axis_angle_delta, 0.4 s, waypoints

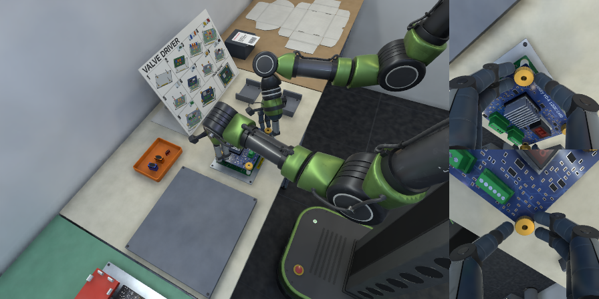R 453 -75 51, 1 0 -100, 73 -68 1, 26, tips 0 -22 146, 12 21 147, -12 21 147. L 564 84 51, -2 0 -100, 76 -65 -1, 25, tips 0 22 145, 12 -20 146, -12 -20 146. Base. Camera 283 507 766, 30 -50 -81, -88 -46 -5

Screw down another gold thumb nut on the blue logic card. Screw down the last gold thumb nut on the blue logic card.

right position: -0.1 0.0 -0.2; rotation: 0.00 0.13 0.99 7.7; gripper: 2.6; thumb: 0.0 0.0 0.0; index: 0.0 0.0 0.0; middle: 0.0 0.0 0.0
left position: 0.2 -0.1 -0.2; rotation: 0.00 -0.16 0.99 7.9; gripper: 2.7; thumb: 0.0 0.0 0.0; index: 0.0 -0.1 0.0; middle: 0.0 -0.1 0.0
base: 0.0 0.0 0.0
